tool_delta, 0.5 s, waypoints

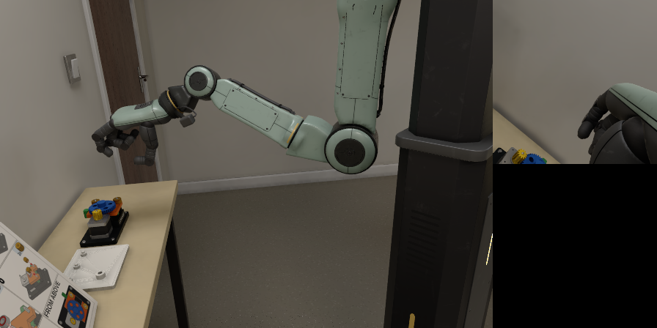R -306 293 816, -40 91 7, -91 -40 -9, 28, tips 22 23 129, 22 89 130, 8 52 89, -13 48 79. Base. Camera 1313, -2 36 93, 100 6 0

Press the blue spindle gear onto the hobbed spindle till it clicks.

done
